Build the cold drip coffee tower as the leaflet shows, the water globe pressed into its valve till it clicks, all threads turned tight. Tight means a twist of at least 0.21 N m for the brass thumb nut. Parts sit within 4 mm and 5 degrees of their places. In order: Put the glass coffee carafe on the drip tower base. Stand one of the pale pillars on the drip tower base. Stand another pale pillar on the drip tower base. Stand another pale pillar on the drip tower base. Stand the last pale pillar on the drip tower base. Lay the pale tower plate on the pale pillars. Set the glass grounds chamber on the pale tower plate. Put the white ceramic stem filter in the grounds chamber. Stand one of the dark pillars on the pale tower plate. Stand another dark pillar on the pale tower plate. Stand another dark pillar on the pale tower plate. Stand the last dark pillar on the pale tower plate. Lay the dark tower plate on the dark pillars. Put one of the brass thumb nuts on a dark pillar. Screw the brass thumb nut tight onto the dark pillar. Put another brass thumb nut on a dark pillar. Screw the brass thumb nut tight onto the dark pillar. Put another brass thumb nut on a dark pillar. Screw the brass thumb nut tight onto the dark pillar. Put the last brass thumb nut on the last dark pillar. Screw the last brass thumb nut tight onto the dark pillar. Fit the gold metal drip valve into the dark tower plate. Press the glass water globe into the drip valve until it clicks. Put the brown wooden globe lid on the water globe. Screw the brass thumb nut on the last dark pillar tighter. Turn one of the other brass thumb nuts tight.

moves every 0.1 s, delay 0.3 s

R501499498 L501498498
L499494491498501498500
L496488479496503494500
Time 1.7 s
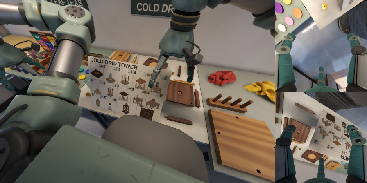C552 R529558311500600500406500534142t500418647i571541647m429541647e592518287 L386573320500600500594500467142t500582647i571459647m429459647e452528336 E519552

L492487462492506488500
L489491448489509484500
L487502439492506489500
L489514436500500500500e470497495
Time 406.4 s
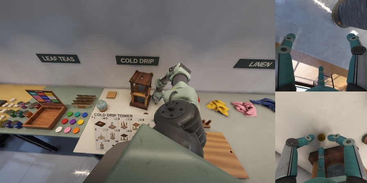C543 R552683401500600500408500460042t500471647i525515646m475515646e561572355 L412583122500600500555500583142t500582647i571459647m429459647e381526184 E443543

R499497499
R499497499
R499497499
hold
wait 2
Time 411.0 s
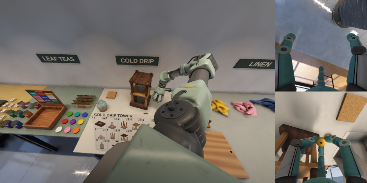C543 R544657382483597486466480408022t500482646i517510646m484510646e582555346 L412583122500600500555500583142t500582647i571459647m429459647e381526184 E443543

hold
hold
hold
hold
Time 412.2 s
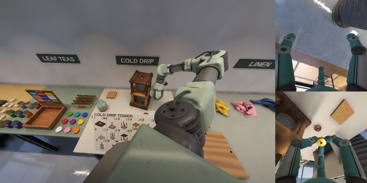C543 R538642375487597481508482402022t500481646i517509646m484510646e587549341 L412583122500600500555500583142t500582647i571459647m429459647e381526184 E443543

B496498500
B485494500
B470488501
B459484501
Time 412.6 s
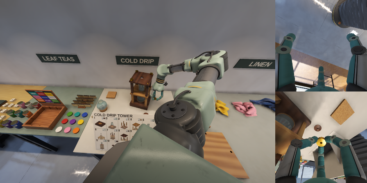C543 R538643375487597481508482402022t500481646i517510646m483509646e587549341 L412583122500600500555500583142t500582647i571459647m429459647e381526184 E443543

R509499497500500501500 B456483501
R507499499 B461485500
B473489500
B489495500
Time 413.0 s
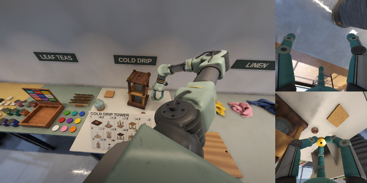C543 R541642374487597481508482402022t500481646i517510646m483509646e592549339 L414583121501600500555500583142t500582647i571459647m429459647e385525182 E443543

hold
hold
hold
hold
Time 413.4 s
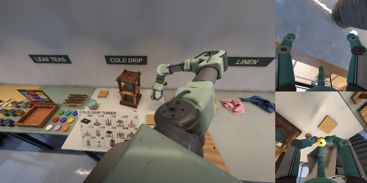C543 R536643375485597481508482402022t500481646i517510646m483509646e581550343 L410582122499600500555501584142t500582647i571459647m429459647e376527185 E443543

hold
hold
Rt500509496i491493495m508495496
hold
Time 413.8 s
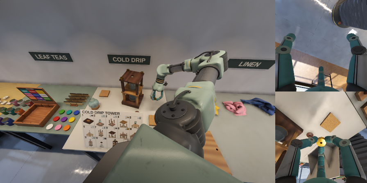C543 R539643374487597481508482402022t500481646i517510646m483509646e590549340 L413583122501600499555500583142t500582647i571459647m429459647e384526183 E443543

hold
hold
hold
hold
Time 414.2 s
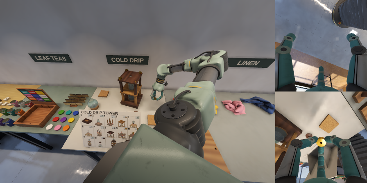C543 R538643375486597481508482402022t500481646i517510646m483509646e586549341 L412583122500600500555500584142t500582647i571459647m429459647e380526184 E443543

R501496498
R495486501501496500500
R487472505503491501500
R478457509506482501500
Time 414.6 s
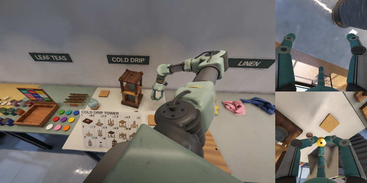C543 R539643374487597481508482402022t500481646i517509646m483509646e588549341 L412583122500600500555500583142t500582647i571459647m429459647e382526183 E443543

R472447512508473502500
R468442514509466501500
R465441515510462501500
R462442516510460500500
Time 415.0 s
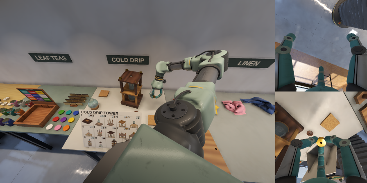C543 R535636376488598482517485403022t500481646i517509646m483509646e587549341 L412583122500600500555500583142t500582647i571459647m429459647e381526184 E443543

R460444517510459500500
R457447519510457499500
R455451520509457498500
R452462521508460497500
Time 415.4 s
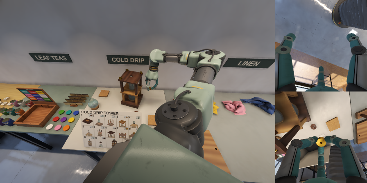C543 R524618381492599489554495416022t500481646i517509646m483509646e583550344 L412583122500600500555500583142t500582647i571459647m429459647e381526184 E443543

R452476521507466497500
R462498517505477498500
R475515511
R489518505
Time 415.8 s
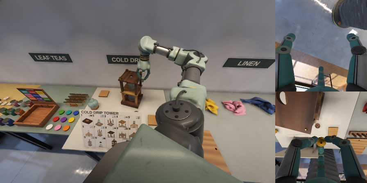C543 R510602388497600496587501450022t500481646i517510646m483509646e570555353 L412583122500600500555500583142t500582647i571459647m429459647e381526184 E443543

R497512501
hold
hold
hold
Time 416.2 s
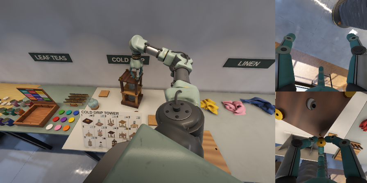C543 R500604393500600500595500468022t500481646i517509646m483509646e560560358 L413583122500600500555500583142t500582647i571459647m429459647e382526183 E443543

L499500499
R500500498
R500504498
R500507498
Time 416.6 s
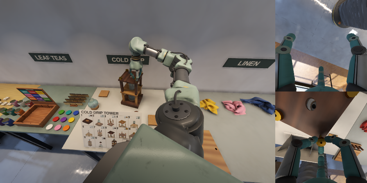C543 R499605393499600500595501468022t500481646i517509646m483509646e559560358 L412583122500600500555500583142t500582647i571459647m429459647e382526183 E443543

R500508499
R499507499
R499504499
R499502499
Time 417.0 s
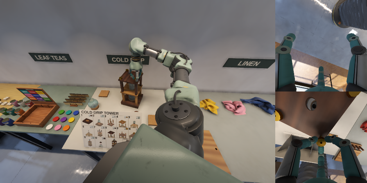C543 R499607393499600500595501468022t500481646i517509646m483509646e559560358 L412583122500600500555500583142t500582647i571459647m429459647e382526184 E443543

hold
R501499499
hold
hold
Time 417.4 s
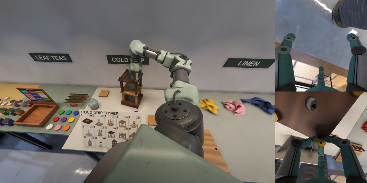C543 R499609393499600500595501468022t500481646i517509646m483509646e559561358 L412583122500600500555500583142t500582647i571459647m429459647e382526183 E443543

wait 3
R501498499
hold
hold
R502499498499500499500i492492496m507494497
hold
R501501498e498498501
R501502498
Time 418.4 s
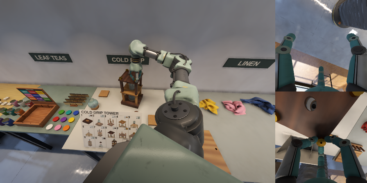C543 R499609394499600500595501468022t500481646i517509646m483509646e559561358 L412583122500600500555500583142t500582647i571459647m429459647e382526183 E443543

R501503498
R501504498
hold
hold
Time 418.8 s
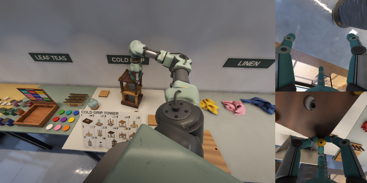C543 R499610393500600499595499468022t500481646i518509646m483509646e559560358 L412583122500600500555500583142t500582647i571459647m429459647e382526183 E443543

hold
R500500499500523500500
R500499499500546500500
R500499499500565500500t501509496i490494495m507494496
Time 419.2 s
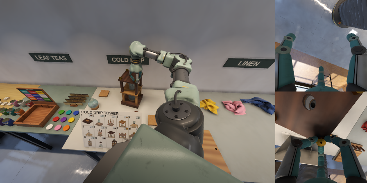C543 R499611393500600499595500468022t500481646i518509646m484509646e559560358 L412583122500600500555500583142t500582647i571459647m429459647e382526184 E443543

R501499499500572500500
R501499500500574500500
R501499500500575500500
R501499499500575500500
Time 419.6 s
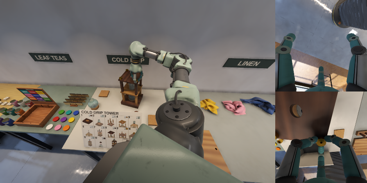C543 R499611393500600499569500428022t500481646i518509646m484509646e559560358 L412583122500600500555500583142t500582647i571459647m429459647e382526184 E443543

R501499499500575500500
R501499499500575500500
R501499499500575500500
R501498499500575500500
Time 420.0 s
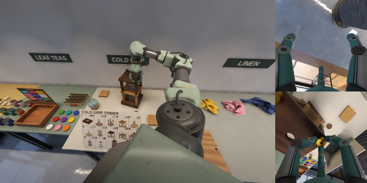C543 R499611394500600500493499400022t500481646i518509646m484509646e560559358 L412583122500600500555500583142t500582647i571459647m429459647e382526184 E443543

R501498499500574500500
R501498499500574500500
R501499499500575500500
R501499498500575500500
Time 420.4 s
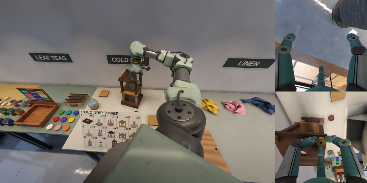C543 R499611394499600500421500438022t500482646i517509646m484509646e560559357 L412583122500600500555500583142t500582647i571459647m429459647e382526183 E443543

R501499498500575500500
R501499498500575500500
R501499498500575500500
R501498498500575500500
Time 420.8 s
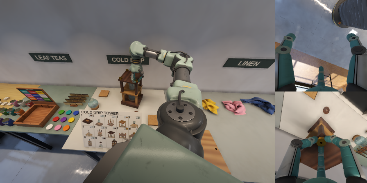C543 R499611394500600500401500516022t500482646i517509646m484509646e560558357 L412583122500600500555500583142t500582647i571459647m429459647e382526184 E443543

R501498498500575500500
R501499498500575500500t501509496i490495495m506493496
R501499498500575500500
R501499498500574500500e498495501 Le500501502
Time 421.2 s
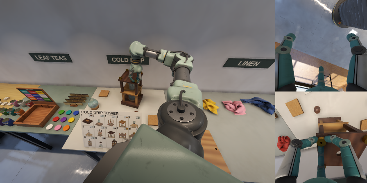C543 R499611394500600500446500584022t500482646i518509646m484509646e560558357 L412583122500600500555500583142t500582647i571459647m429459647e382526183 E443543

R501498498500574500500
R500498498501575500500
R500498498501571500500
R500498499500552500500
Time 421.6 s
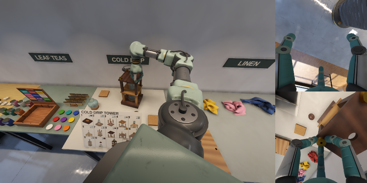C543 R499611393500600500526500597022t500482646i517510646m483509646e560557357 L412583122500600500555500583142t500582647i571459647m429459647e382526184 E443543

R501498499500529500500
R501498499500512500500
hold
hold
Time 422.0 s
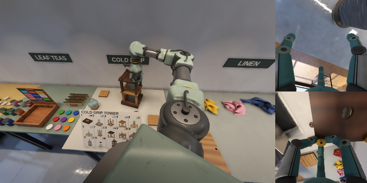C543 R499611393501600500583500557022t500482646i517510646m483509646e560556357 L412583122500600500555500583142t500582647i571459647m429459647e382526183 E443543

hold
R501499498500499500500t500504498i495497498m504497498
R501499498500498500500t500501500i500499500m501500500
R501499499500497500500t500499500i501501500m499501500
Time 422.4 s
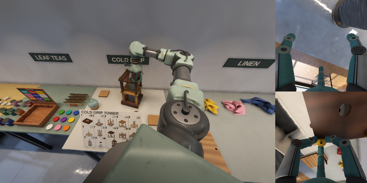C543 R499611393501600500586500551022t500482646i517510646m483509646e560556357 L412583122500600500555500583142t500582647i571459647m429459647e382526183 E443543

R500499499500494500500t500497500i502501500m497501500
R500499499500474500500t500496500i503502500m496502500
R500499499500451500500
R501498499500433500500
